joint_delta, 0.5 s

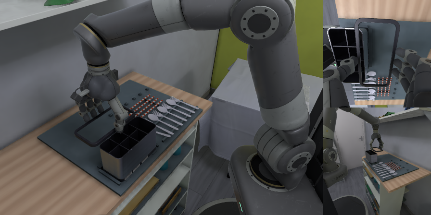R joints -15 19 -39 98 -10 77 -11, 563 -150 159, 2 -2 -100, 80 -60 3, 91, tips 0 -61 175, 30 53 178, 0 53 178, -30 53 178. Torso joints 566. Base. Camera 404 475 681, -3 -80 -60, -100 2 2

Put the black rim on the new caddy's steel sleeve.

R434382496641437447591485t500510500i500495500m500495500r500494500
